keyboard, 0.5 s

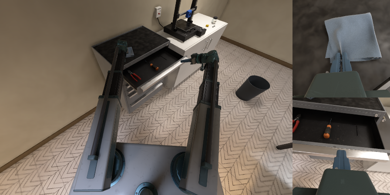R 294 593 757, -54 60 60, 74 -1 67, 0. L -205 638 893, -15 78 60, 97 1 23, 4. Camera 766, 0 83 56, 100 0 0

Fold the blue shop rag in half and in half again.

L> a7 r3 i1 x4
